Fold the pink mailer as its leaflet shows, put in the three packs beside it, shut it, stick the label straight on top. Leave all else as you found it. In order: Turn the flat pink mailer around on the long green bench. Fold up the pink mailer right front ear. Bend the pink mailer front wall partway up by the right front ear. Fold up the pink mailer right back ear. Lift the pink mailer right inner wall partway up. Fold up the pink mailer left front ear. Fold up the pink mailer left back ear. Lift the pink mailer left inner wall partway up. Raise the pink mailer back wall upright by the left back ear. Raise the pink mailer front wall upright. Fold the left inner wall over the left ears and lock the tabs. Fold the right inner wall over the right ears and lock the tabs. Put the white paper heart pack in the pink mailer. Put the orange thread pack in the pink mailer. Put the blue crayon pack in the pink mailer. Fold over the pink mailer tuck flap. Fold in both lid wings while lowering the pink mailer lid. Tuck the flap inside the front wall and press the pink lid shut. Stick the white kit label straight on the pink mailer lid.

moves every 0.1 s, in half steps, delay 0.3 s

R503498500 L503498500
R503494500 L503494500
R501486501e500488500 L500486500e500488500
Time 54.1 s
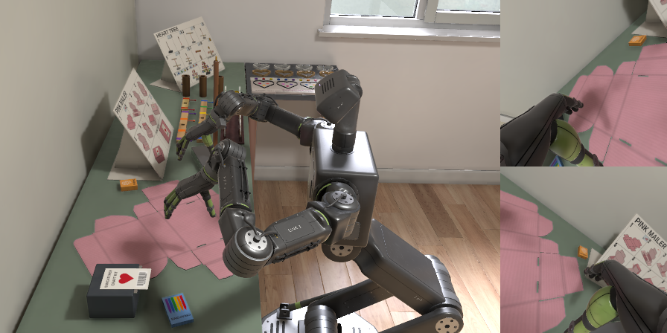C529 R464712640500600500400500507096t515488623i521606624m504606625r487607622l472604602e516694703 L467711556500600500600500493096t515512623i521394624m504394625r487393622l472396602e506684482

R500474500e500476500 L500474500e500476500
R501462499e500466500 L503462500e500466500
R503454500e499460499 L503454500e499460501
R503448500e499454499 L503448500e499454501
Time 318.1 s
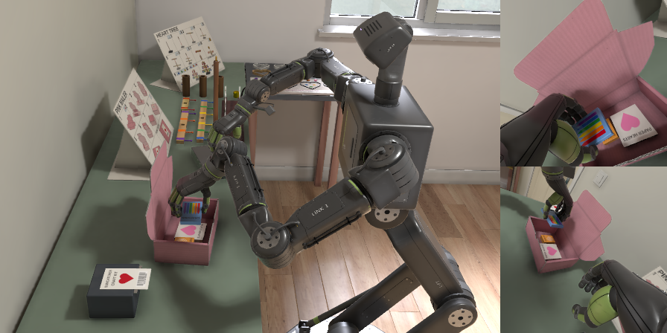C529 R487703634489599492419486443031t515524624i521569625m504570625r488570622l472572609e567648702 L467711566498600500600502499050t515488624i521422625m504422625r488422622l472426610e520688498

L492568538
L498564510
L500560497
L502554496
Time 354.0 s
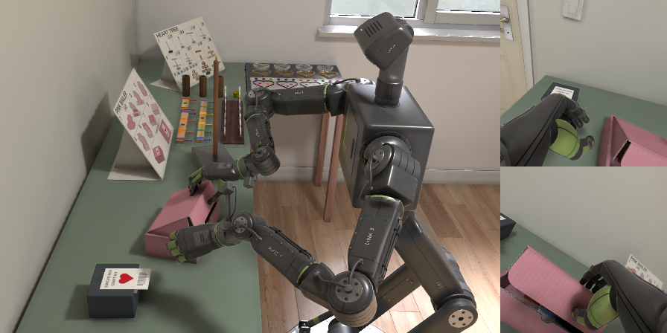C529 R473712581458591507411458516042t515520624i521576625m504576625r488574622l473574609e514667649 L460711529469566569592503538022t515472624i521434626m504435625r488434621l472432609e552686455

Rt500507499i500496500l500499500 L417508555491526503500
L424514563490526501500
Rr500499500 L433518568490526501500
Rt500505499i500497499l500499500 L447522575491524503500
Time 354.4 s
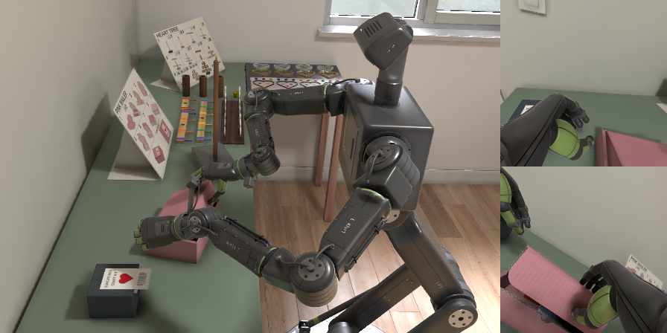C529 R473712581458591507411458516041t515520625i521576625m504576626r488574622l473574609e514667649 L441712538483570570598506518022t515472624i521434626m504435625r488434621l472432609e534682467

Rt500504499i500498499 L459526579491520503500
Rt500503500i500498500m500498500 L475530581493518501500
Rt500502500i500499500 L492528579494514503500e472502578
Ri500498500 L506530574496512501500e484504562
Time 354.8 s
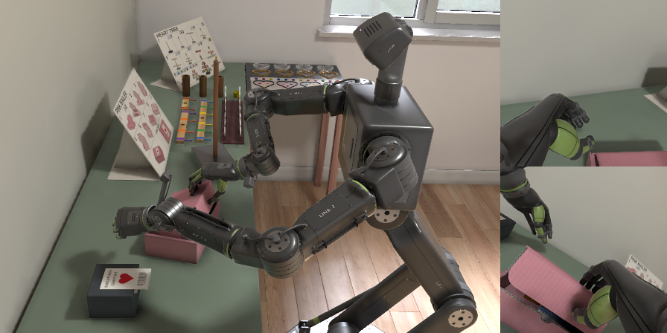C529 R473712581458591507411458516041t515520625i521576625m504576626r488574622l473573609e514667649 L428717552495574567600508499022t515472624i521434626m504435625r488434621l472432609e520680486

Ri500499500 L512528565496510501500e488508555
Rm500499499 L518526557497506500500e496512539
Rt500502499 L524522546499504501500e499510523
R500504500501500507500t500507499i500496500m500498500 L526520533
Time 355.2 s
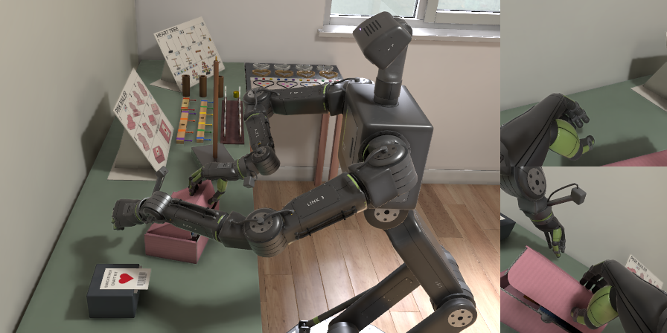C529 R473712581458591507411458516042t515519625i521576625m504576626r488573622l473572609e514667649 L426725570502577564599508487022t515472624i521434626m504435625r488434621l472432609e516682500

R497512500505500523500t500509499m500497500 L521512519
R500522500505498531500 L515504508
R507528499505498531500i500496499m500497499r500498500
R507526499503500524500t501506499i500496499
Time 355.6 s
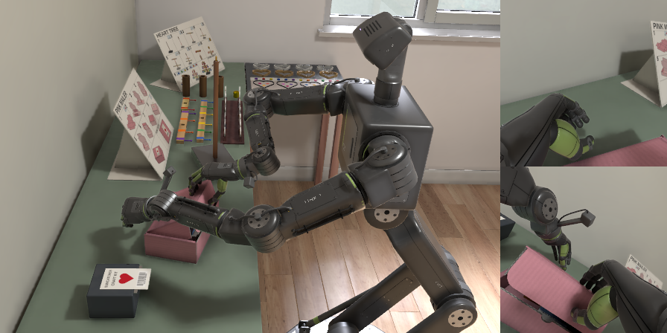C529 R472713582452587509414451515040t515521624i521576626m504576626r488573622l473572609e514669648 L431729578502577563599509485022t515471624i521434626m504435625r488434621l472432609e517684502

Lt500504501
Lt500505501
R500500500i500498500r500499500
Lt500506502
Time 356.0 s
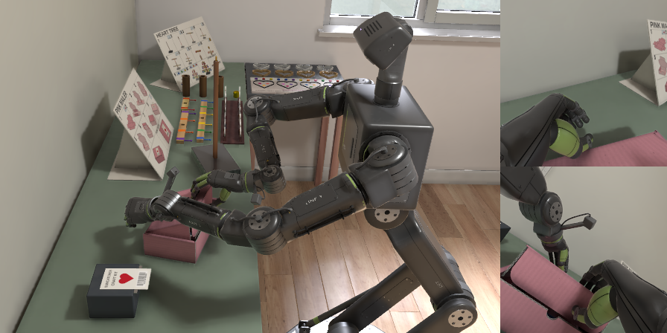C529 R473717581438578511423437513037t515522624i521574625m504574625r488572622l473572609e514674645 L431729578502577563599509485019t515469623i521434626m504435625r488434621l472432609e517684502

R500504500499500496500
R500508503499500490500e500494506 Lt500506501
R503510503496500484500t501503499i500499500e500492508
R501506501495500480500t499500500i500501500m500500501r500501500 Lt501506500
R501504501495500474500t500498500i500503500m500502500r500503500l500502500 L502494496499500501500
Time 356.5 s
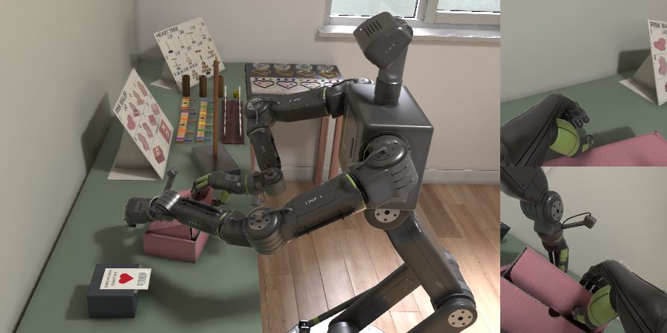C529 R473718581441580510421440513037t515522624i521573625m504573625r488571622l473572609e514673646 L431729578502577563599509485021t515470625i521434626m504435625r488434621l472432609e517684502

R503502500497500470500t500499500m500503500l500503500 L498484489496498501500
R504500499497500470500 L491466476493496504500t500505501
R504500499497500473500t500498500i500503500m500502500r500503500l500503500 L486448461491494508500t499500500
R504500499495500474500t500495500i500505500m500504500r500506500l500507500e500486511 L489438447488492511500t500497500m500499500r500499500l500499500
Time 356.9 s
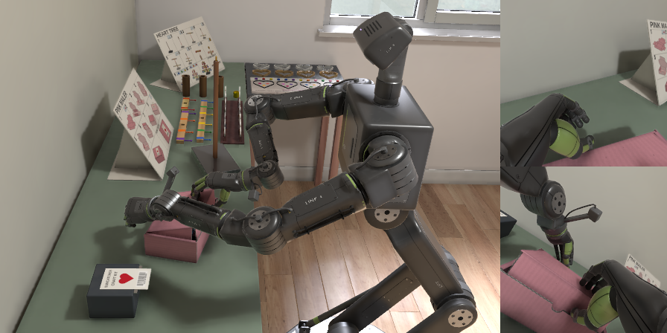C529 R474719581456589508412455515042t515519625i521576625m504576625r488574622l473574609e515671648 L431728577502578562599509486025t516475625i521434626m504435625r488434621l472432609e517683501

R504502499494500470500i500506501m500504501l500507500 L497434432485488514500t500496499
R503504500494498467500t500495500m500506501r500505500l500506500 L506438421482486516500t500498500i500499500m500499500r500498500
R503506500495498466500i500501500r500503500l500503500 L511444415478486518500r500499500l500499500
R501510501495500469500t500497500m500505501l500502500 L519448411477486519500t500501500m500499500r500499500l500499500
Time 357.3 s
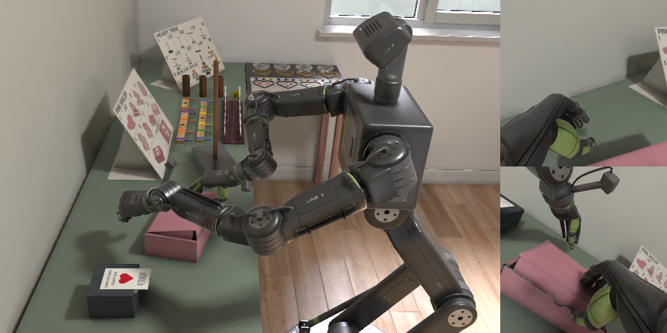C529 R475720581478598504404478517052t515515624i521582625m504581625r488579622l473581609e515669651 L428715563490584554598517492024t515473625i521434626m504434625r488434621l472432609e517676491

R503516500497500476500 L527456409477486519500i500499500
R503520500496500484500r500501500 L536470406475484520500m500499500r500499500l500499500
R503518500 L544484407475484520500
R503512500m501501500 L551498408475484520500m500499500
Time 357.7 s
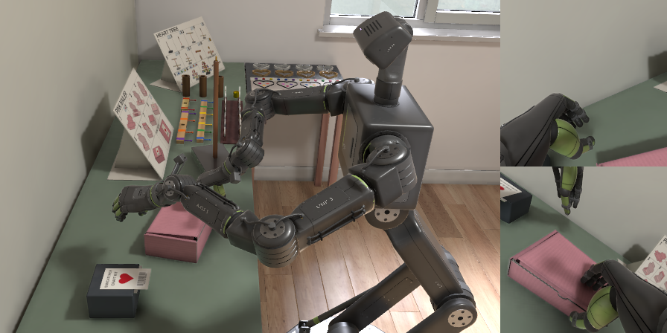C529 R476723581497600501401497517056t515512624i521581625m504585625r487582622l473584609e515669652 L431706546475588539596529498025t515473625i521433626m504433625r488433621l472431609e523673475

R504512502 L554506408475484520500e563506438
Rm501501501 L554510408475484520500t500501500i500499500r500499500l500499500e564502443
Rm501500501 L554510408475484520500
L548508422478486518500
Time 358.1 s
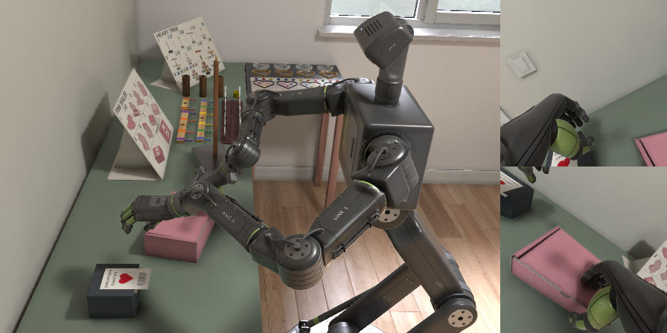C529 R476724581499600499401499517057t515512624i521582625m504585625r487582622l473584609e515670652 L440704525457588519590544502026t515474624i521433626m504432625r487432621l472430609e536675460

L537506440483490514500
Ri500501501 L522504463488494508500
Rm501500502 L510502485496496504500
Rm501499502 L503498500499498501500
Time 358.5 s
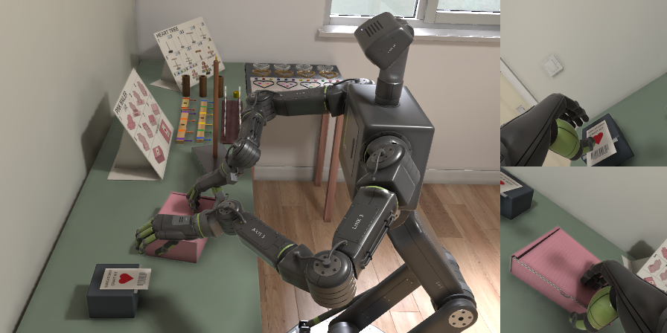C529 R476724581498600500401498517057t515512624i521581625m504585625r487582622l473584609e515670652 L450706507444583500583556503027t515475625i521432626m504432625r487431621l473429609e549675451

hold
L500498503
hold
Ri501503500
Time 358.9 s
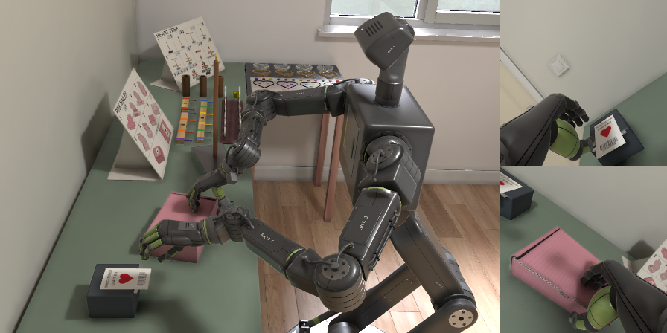C529 R476724581498600499401498517056t515512624i521581626m504584625r487582622l473584609e515670652 L451706505443582498582557503027t515475625i521432626m504432625r487431621l473429609e550675450

L500500500
hold
R506512500i500503500m501499501
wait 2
R507490502e497486503 L503508500500500508500
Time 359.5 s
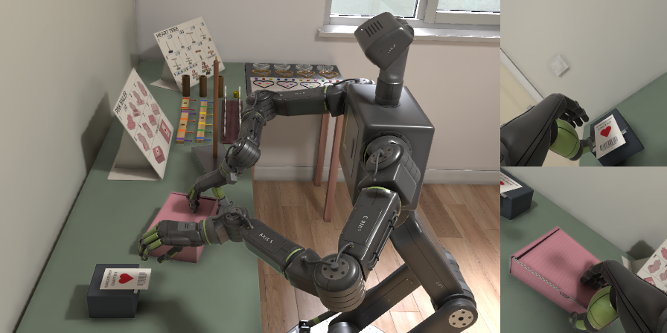C529 R476724581498600500401498517057t515512624i521582626m504584625r487582622l473584609e515670652 L451707505443582498582557503027t515475625i521432626m504432625r487431621l473429609e550675450

R504468504500496494500i500501500r500499500l500499500 L504520502498500518500
R498454515500488497500t500505499i500497499m499498499 L508532503499500528500
R498458527500480500500t501511499i499493499m499498498r500498500l500498500 L511540503497500535500
R496470539499474501500t500502500i500497500m499497499 L513544505497500538500
R493480542499470501500t500503500i500498500m500497500r500497500l500498500 L511544506497500538500e518556525
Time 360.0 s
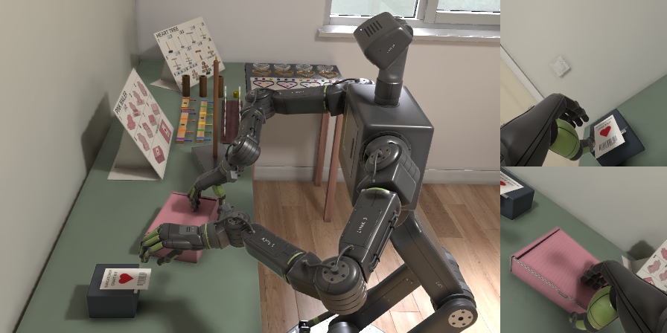C529 R476720581500600500401500515057t515512624i521583626m505583626r487582622l473584609e515666654 L451710504436577497577564503027t515475625i521432626m504432625r487431622l473429609e553680451

R491484544500466500500t500497501r500498500 L507546504499500540500e510554531
R491484544500466500500t500499500i500498500m500497500r500497500l500498500 L501544504499500537500
R493484545500466500500t500503500i500498500m500499500 L484532504498500527500
R494486546500466500500t500502500i500497500m500497500r500497500l500497500 L469518502498500515500
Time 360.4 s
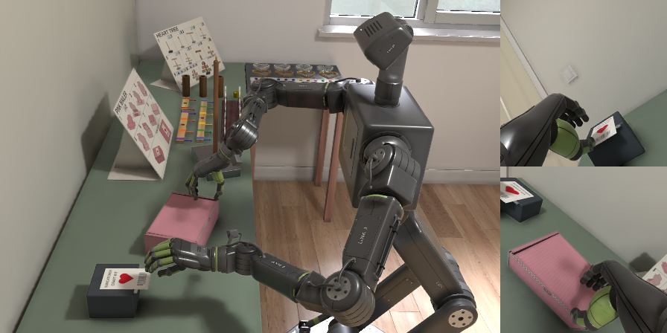C529 R475714589500600500400500494047t515517624i521579625m504579625r487579622l473581609e520662666 L452719505418557497557582502027t515475625i521432626m504432625r487431621l473429609e558692456

R491486546500466500500t500505500m500499500 L467506500
R491484546500466500500t500501500i500497500m500497500r500498500l500497500 L479500501t500494500i500506500m500505500r500505500l500505500
R493484545500466500500t500504499m500499500 L492496500
R493484545500466500500t500501500i500497500m500497500r500497500l499497500e529480531 L500498500i500506500m500505500r500505500l500505500
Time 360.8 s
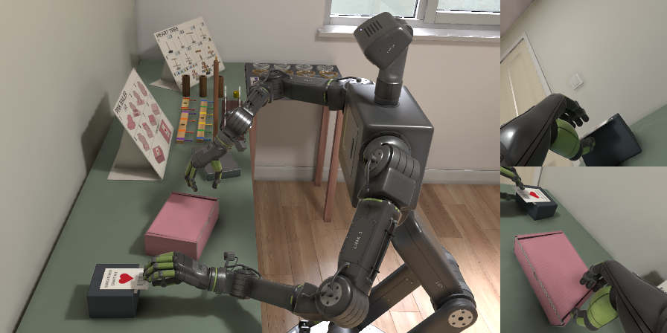C529 R473712599500600500405500469043t515519624i521576625m504577625r488577622l473579609e528658678 L448726505409542496542591502027t515475625i521432626m504432625r487431621l473429609e555698463

R491484544500464500500t500504500i500499500m500499500r500498500e527478529 Lt500495500i500506500m500506500r500505500l500505500
R491486544500464500500t500500501i500498500m500496500r500497500l500497500 Lt500496500i500506500m500505500r500505500l500504500
R493486545500466500500t500503500i500498500m500499500 Lt500496500i500506500m500506500r500505500l500504500
R493484545500466500500t500501500i500497500m500496500r500497500l500498500 Lt500495500i500506500m500506500r500505500l500504500
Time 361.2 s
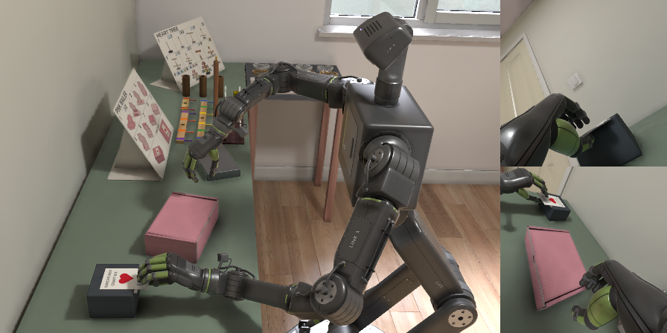C529 R471708608500600500416500446037t515522624i521573625m504574625r488574622l473576609e535654685 L445726505409542496542591502016t515469625i521438626m504437625r487436622l473434609e554699463

R491484544500466500500t500505499i500498500m500499500 Lt500495500i500506500m500506500r500505500l500504500
R493486542500466500500t500501500i500498500m500497500r500498500l500498500 Lt500495500i500506500m500506500r500505500l500504500
R496488534500472500500t500505499m500499500 Lt500495500r500505500l500504500
R498492524500480500500t500498500i500501500m500501500 L501498499t500498499m500501499r500508500l500507500
